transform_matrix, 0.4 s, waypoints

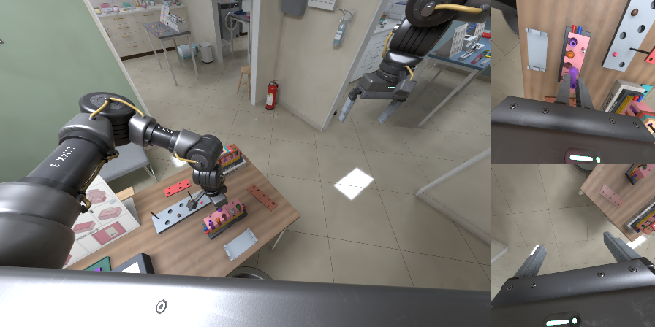R 560 -338 1315, 0 0 -100, 0 100 0, 110. L 400 126 1007, 0 0 -100, 80 60 0, 12. Base. Camera 126 2 1620, 62 3 -78, 4 -100 0
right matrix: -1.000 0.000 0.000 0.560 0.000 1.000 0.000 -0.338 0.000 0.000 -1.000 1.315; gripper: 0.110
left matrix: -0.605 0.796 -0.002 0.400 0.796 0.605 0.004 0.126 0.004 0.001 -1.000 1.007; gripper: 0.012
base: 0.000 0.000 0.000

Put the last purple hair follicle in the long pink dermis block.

right matrix: -1.000 0.000 0.000 0.560 0.000 1.000 0.000 -0.337 0.000 0.000 -1.000 1.315
left matrix: -0.605 0.796 -0.001 0.395 0.796 0.605 0.001 0.112 0.001 -0.001 -1.000 0.982; gripper: 0.000
